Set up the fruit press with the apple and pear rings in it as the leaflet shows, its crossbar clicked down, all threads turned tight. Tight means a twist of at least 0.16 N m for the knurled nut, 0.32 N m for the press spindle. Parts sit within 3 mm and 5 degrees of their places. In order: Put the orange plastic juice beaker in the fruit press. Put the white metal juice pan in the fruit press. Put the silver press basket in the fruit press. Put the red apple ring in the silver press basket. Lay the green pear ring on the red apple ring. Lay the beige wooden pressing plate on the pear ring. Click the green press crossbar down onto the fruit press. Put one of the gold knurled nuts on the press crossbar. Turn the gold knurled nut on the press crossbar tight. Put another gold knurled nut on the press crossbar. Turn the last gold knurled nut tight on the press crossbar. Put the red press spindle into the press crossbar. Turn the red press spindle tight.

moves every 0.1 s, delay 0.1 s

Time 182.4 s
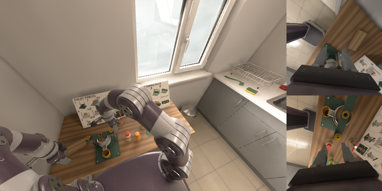C544 R452657330499600500428499569046e495556299 L392660283501600500430500572046e423545260

R562496505500513499500
R563498505500514499500
R562498506500516499500
R562499506500518499500
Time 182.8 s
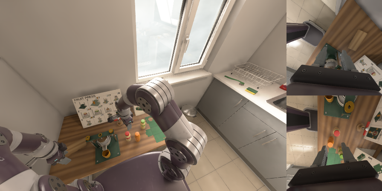C544 R476655332499600500442499582046e509549297 L391660283501600500430500572046e422545260

R562500505500519499500
R562501505500521498500
R562501506500523498500
R562502506500524498500e522494500
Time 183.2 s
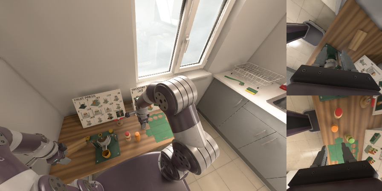C544 R502655335499600500468500595046e522545295 L391660283501600500430500572046e422545260

R561502506500525498500e521495502
R561503506500526498500e521498503
R561504506501527498500e521501505 Le501501500
R561505506501527498500
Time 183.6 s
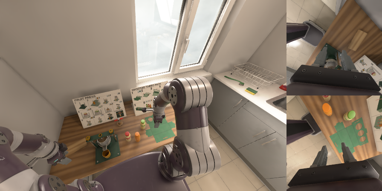C544 R527657337498600500504501600046e532544295 L392661283501600500430500572046e422546260

R559506506500526498500
R548506505500520498500
R533506503500514498500
R518504502
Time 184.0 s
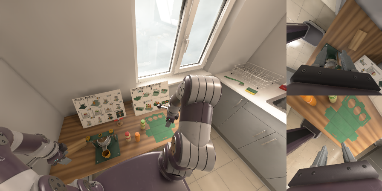C544 R549660339499600500536501593046e540546299 L391661283501600500430500572046e422546260

R507501500500503498500
R501499500
hold
L502499502500501500500
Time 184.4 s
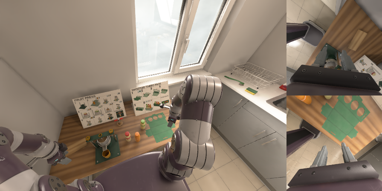C544 R552661339500600500540500592046e542546300 L391661283500600500430500572046e422546260

L509496514500505500500
L518494529500509500500
L526494544500513500500
L532496553501515500500
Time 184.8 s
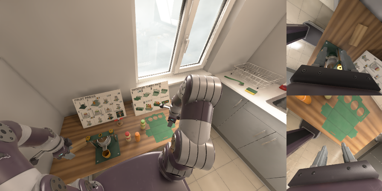C544 R552661340501600500540500592046e542546301 L396660292500600499437500578046e424545262

L535498556501514499500
L535499556501513499500
L535500557501511499500
L535503557501510499500
